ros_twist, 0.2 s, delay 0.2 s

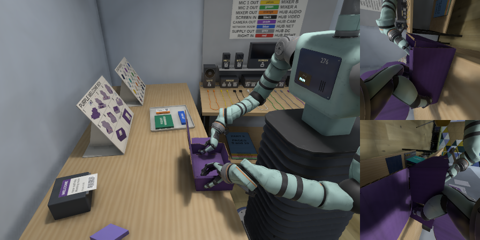R 443 -96 23, 75 -7 -66, 6 100 -3, 0, tips 13 34 104, 18 43 106, 3 43 104. L 464 96 37, 64 -13 -76, 8 99 -10, 39, tips 13 -14 104, 18 -68 105, 4 -64 105. Base. Camera 601 625 590, -8 -87 -48, -100 10 -2

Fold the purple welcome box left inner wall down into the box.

right_twist: {linear: {x: 0.000, y: 0.000, z: 0.000}, angular: {x: 0.00, y: 0.00, z: 0.00}}
right_gripper: {position: 0.000}
right_thumb: {thumb_x: 0.000, thumb_y: 0.000, thumb_z: 0.000}
right_index: {index_x: 0.000, index_y: 0.000, index_z: 0.000}
right_middle: {middle_x: 0.000, middle_y: 0.000, middle_z: 0.000}
left_twist: {linear: {x: -0.003, y: 0.014, z: -0.002}, angular: {x: 0.03, y: 0.00, z: -0.01}}
left_gripper: {position: 0.028}
left_thumb: {thumb_x: 0.004, thumb_y: -0.072, thumb_z: -0.010}
left_index: {index_x: -0.002, index_y: 0.037, index_z: 0.000}
left_middle: {middle_x: -0.001, middle_y: 0.002, middle_z: -0.005}
cmd_vel: {linear: {x: 0.000, y: 0.000}, angular: {z: 0.00}}
